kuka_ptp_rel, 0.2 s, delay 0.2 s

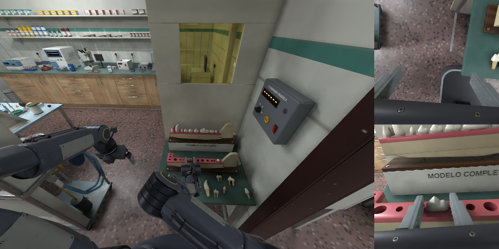R joints -63 89 -43 111 38 -55 24, 558 -14 103, 97 3 -23, 3 -100 0, 40. L joints 2 8 -9 107 -20 52 -3, 424 331 263, 17 0 -98, 0 -100 0, 110. Torso joints 563. Base. Camera 59 3 789, 78 1 -62, 1 -100 0

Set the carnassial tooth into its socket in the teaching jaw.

R: PTP_REL {A1 -0.15, A2 -5.40, A3 0.68, A4 0.97, A5 -3.84, A6 8.03, A7 -1.95}
R: GRIP(80.5)
L: PTP_REL {A1 -0.03, A2 0.05, A3 0.02, A4 -0.10, A5 0.00, A6 0.08, A7 0.03}
